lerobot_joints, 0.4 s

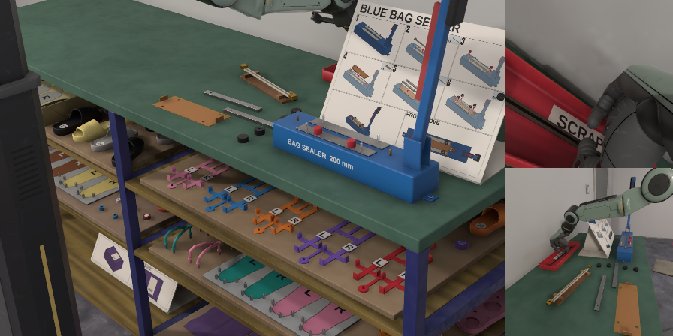R joints 5 46 32 -18 -41 11, 849 -105 30, 0 -19 -98, 98 -17 3, 6, tips 22 38 129, 24 74 131, 8 52 89, -13 48 79. Torso joints 716. Base. Camera -673 -1318 795, 59 66 -46, 73 -68 -5
{"j1.pos": 5.1, "j2.pos": 46.3, "j3.pos": 32.5, "j4.pos": -17.9, "j5.pos": -41.4, "j6.pos": 10.7, "grip.pos": 5, "thumb_x.pos": 22.4, "thumb_y.pos": 38.1, "thumb_z.pos": 128.7, "index_x.pos": 24.1, "index_y.pos": 74.1, "index_z.pos": 130.9, "middle_x.pos": 8.4, "middle_y.pos": 52.2, "middle_z.pos": 88.8, "ring_x.pos": -13.3, "ring_y.pos": 48.3, "ring_z.pos": 78.9, "t1.pos": 715.5, "forward.pos": 0.0, "left.pos": 0.0, "turn_left.pos": 0.0}

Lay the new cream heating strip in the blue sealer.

{"j1.pos": 4.0, "j2.pos": 39.2, "j3.pos": 50.8, "j4.pos": -14.7, "j5.pos": -53.0, "j6.pos": 8.2, "grip.pos": 5, "thumb_x.pos": 22.4, "thumb_y.pos": 39.2, "thumb_z.pos": 128.6, "index_x.pos": 24.1, "index_y.pos": 74.1, "index_z.pos": 130.8, "middle_x.pos": 8.3, "middle_y.pos": 52.2, "middle_z.pos": 89.1, "ring_x.pos": -13.3, "ring_y.pos": 48.6, "ring_z.pos": 79.7, "t1.pos": 715.5, "forward.pos": 0.1, "left.pos": 0.0, "turn_left.pos": 0.0}
